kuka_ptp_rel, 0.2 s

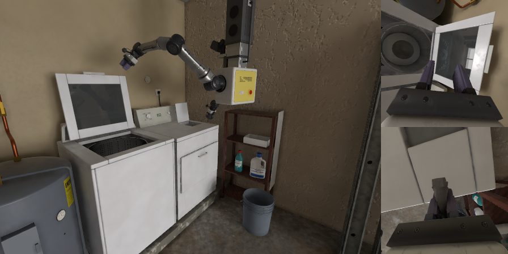R joints 81 41 -117 114 -139 59 85, 487 -174 1100, 42 6 -91, 14 -99 0, 12. L joints -10 134 -9 73 -77 53 105, 485 734 1598, 38 60 -70, 81 15 57, 42. Torso joints 611. Base. Camera -924 1194 1465, 77 -60 -24, -62 -79 0

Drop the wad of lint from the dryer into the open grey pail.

R: PTP_REL {A1 0.02, A2 -0.02, A3 0.02, A4 -0.05, A5 0.03, A6 -0.02, A7 -0.03}
R: GRIP(8.7)
L: PTP_REL {A1 -0.05, A2 0.01, A3 0.05, A4 -0.07, A5 0.03, A6 0.00, A7 -0.03}
SET_base({forward -60.0, left -12.5, turn_left -0.24})
